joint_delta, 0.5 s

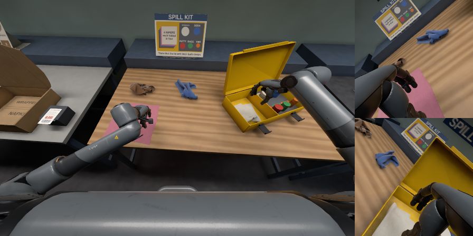R joints 10 67 -5 102 70 -63 -2, 578 -436 200, -1 0 -100, 96 29 -1, 54, tips 16 11 124, 27 82 125, 6 82 125, -13 40 67. L joints 9 53 -40 132 14 -76 58, 477 168 129, 0 1 -100, -100 5 0, 53, tips 17 -12 124, 27 -82 125, 6 -82 124, -13 -41 66. Torso joints 716. Base. Head 0 55. Camera 122 0 660, 57 0 -82, 0 -100 0

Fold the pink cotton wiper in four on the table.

R508457414657314464750501t500500500i500500500m500500500r500500499 L461570574464573597454501t500500500i500500500m500500500r500500500 B500500500
